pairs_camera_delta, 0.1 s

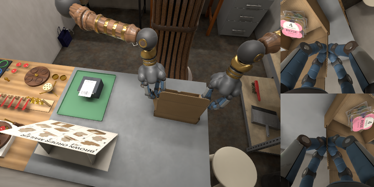R 69 6 772, 15 76 63, 85 23 -48, 5, tips 0 -13 178, 12 0 178, 1 11 178, -11 -1 178. L 331 52 737, -21 70 68, 97 8 21, 5, tips 0 13 178, 12 0 178, 1 -12 178, -11 1 178. Base. Camera 862, -4 -50 -86

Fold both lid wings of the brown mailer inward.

R: position x=+9 y=+0 z=+0 rotation rx=+0.1 ry=+4.1 rz=+8.0 grip=-5 thumb thumb_x=+0 thumb_y=+11 thumb_z=-6 index index_x=-16 index_y=+0 index_z=-10 middle middle_x=-3 middle_y=-16 middle_z=-10 ring ring_x=+15 ring_y=+2 ring_z=-9 | L: position x=-8 y=-3 z=+2 rotation rx=+0.0 ry=-4.4 rz=-8.4 grip=-5 thumb thumb_x=+0 thumb_y=-10 thumb_z=-6 index index_x=-15 index_y=+0 index_z=-9 middle middle_x=-3 middle_y=+15 middle_z=-9 ring ring_x=+16 ring_y=-1 ring_z=-10 | base forward=+0 left=+0 turn_left=+0.0
